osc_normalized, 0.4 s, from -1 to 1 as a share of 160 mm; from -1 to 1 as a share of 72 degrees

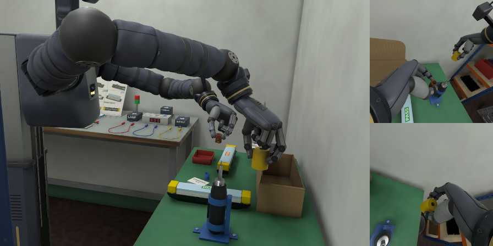R 585 -361 272, 0 0 -100, 85 -52 0, 29, tips 15 24 124, 24 69 125, 6 68 125, -10 43 56, -22 42 51. L 522 -148 256, -26 -76 -60, -95 30 2, 5, tips 15 -31 124, 16 -59 126, 7 -44 63, -10 -42 57, -22 -41 52. Base. Camera 373 -1054 516, 5 97 -24, 100 -4 5

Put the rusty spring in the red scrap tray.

[0.000, 0.000, 0.000, 0.000, 0.000, 0.000, 0.71, 0.000, 0.000, 0.000, 0.000, 0.000, 0.000, 0.000, 0.000, 0.000, 0.000, 0.000, 0.000, 0.000, 0.000, 0.000, 0.027, 0.689, -0.199, 0.108, 0.027, 0.222, 1.00, 0.000, 0.000, 0.000, 0.000, 0.000, 0.000, 0.000, -0.007, -0.002, 0.000, 0.000, 0.000, -0.003, -0.008, -0.008, 0.000, 0.000, 0.000]
